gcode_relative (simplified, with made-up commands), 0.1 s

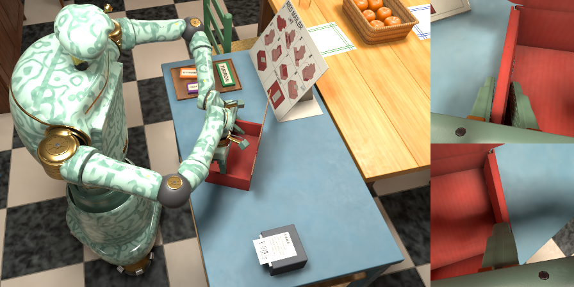R 518 -84 85, 11 -28 -96, -15 -95 26, 0. L 573 143 27, 60 7 -80, -16 -97 -20, 22. Base. Camera 558 -774 1213, -6 58 -82, 100 9 -1

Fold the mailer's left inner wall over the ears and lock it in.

T2 G91 G1 X-0.5 Y-1.0 Z5.0 A0.0 B0.0 C0.0 S28.6
